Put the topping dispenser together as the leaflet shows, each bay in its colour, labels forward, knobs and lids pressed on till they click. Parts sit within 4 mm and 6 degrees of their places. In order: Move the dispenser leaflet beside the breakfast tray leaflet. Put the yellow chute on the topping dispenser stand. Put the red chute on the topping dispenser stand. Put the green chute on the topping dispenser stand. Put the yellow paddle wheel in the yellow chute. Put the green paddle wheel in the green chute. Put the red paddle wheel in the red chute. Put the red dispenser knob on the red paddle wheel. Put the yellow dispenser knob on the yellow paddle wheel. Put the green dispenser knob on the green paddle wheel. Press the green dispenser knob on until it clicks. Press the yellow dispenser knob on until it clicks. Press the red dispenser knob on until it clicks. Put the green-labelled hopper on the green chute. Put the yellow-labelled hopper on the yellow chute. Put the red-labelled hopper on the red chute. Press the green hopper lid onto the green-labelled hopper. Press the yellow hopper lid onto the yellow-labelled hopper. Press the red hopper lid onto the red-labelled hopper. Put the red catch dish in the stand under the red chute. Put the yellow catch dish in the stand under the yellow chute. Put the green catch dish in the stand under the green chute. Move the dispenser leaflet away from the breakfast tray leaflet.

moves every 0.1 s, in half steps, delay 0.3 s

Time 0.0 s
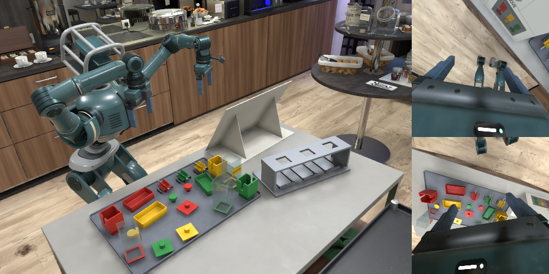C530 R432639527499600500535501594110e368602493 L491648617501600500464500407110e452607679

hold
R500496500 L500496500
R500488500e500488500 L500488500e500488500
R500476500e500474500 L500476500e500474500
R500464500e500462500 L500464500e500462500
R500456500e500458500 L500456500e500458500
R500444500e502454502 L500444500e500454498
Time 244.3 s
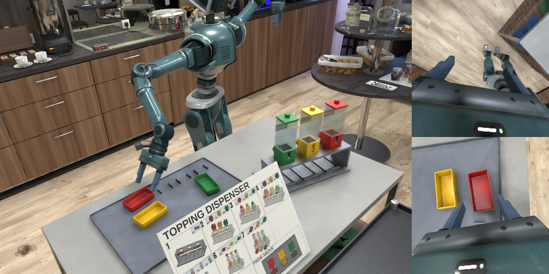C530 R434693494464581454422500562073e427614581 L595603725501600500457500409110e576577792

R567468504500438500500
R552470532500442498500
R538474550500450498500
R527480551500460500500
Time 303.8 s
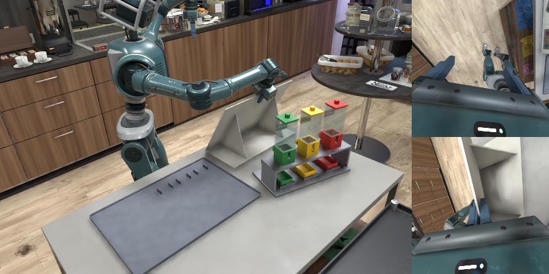C530 R549652584489584553556550434003e489616522 L479603699501600500506500400110e430578749

hold
hold
R500506500500500498540
R500506500500500498540
R500504500500500498540
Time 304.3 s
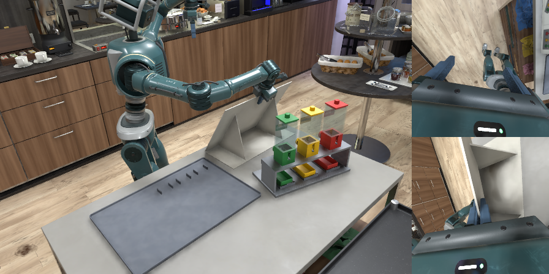C530 R549653584488584553556550434003e489616522 L478603699501600500506500400110e430578749

hold
R500500500
hold
hold
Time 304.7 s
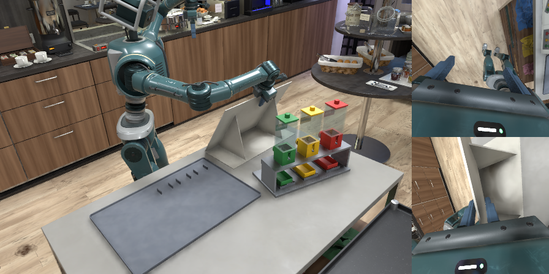C530 R549653584488584553557550434027e489617522 L479603699501600500506500400110e430578749

hold
R501492494
R502478486
R505462477
R506452469
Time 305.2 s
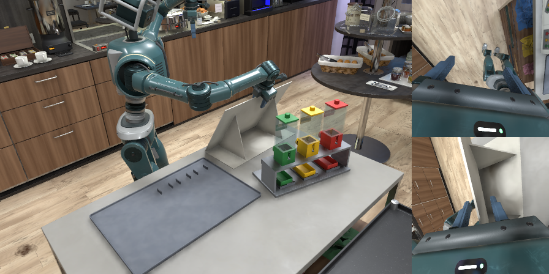C530 R549653584489584553557550434044e488617522 L478603699501600500506500400110e430578749

R506446469500500502517
R507444473
R504448481500500500540
R503454490500500500534
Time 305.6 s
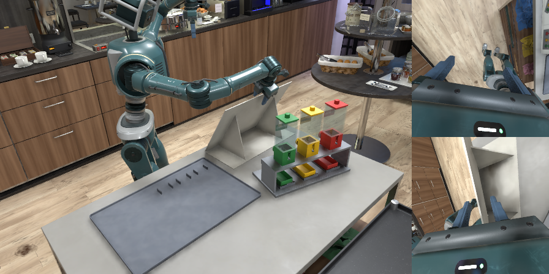C530 R550647580489584553557549434044e488614521 L478603699501600500506500400110e430578749

R501462496500500500540
R500472500
R500482500500500500527
R500490500
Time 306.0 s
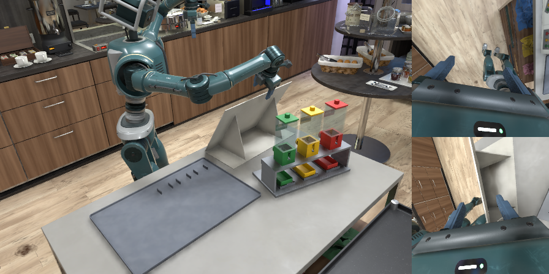C530 R551636576488584553556550434074e489609522 L478603699501600500506500400110e430578749

hold
R500498502
hold
hold
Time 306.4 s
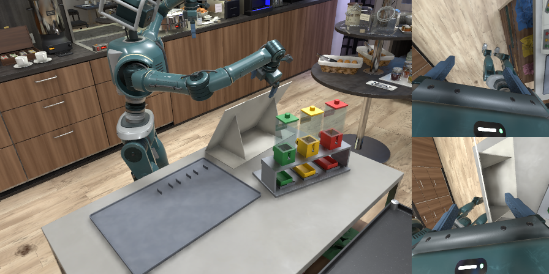C530 R551632576488584553556550434110e489607523 L478603699501600500506500400110e430578749

hold
hold
hold
hold
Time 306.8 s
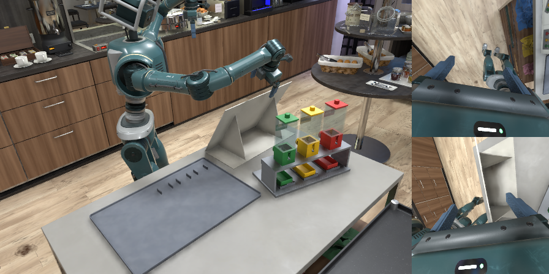C530 R551631576488584553556550434110e489607523 L478603699501600500506500400110e430578749

hold
hold
hold
hold
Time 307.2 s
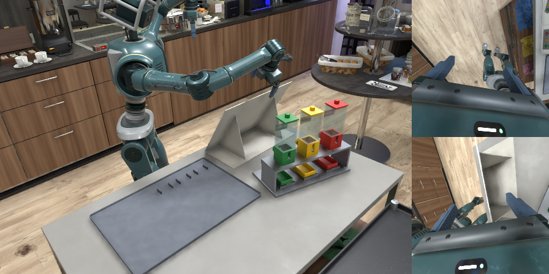C530 R551631576488584553556550434110e489607523 L478603699501600500506500400110e430578749

hold
hold
hold
hold
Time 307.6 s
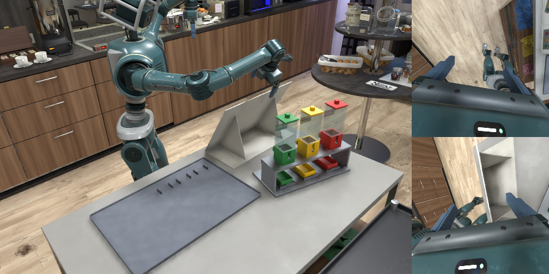C530 R551631576488584553556550434110e489607523 L478603699501600500506500400110e430578749

done
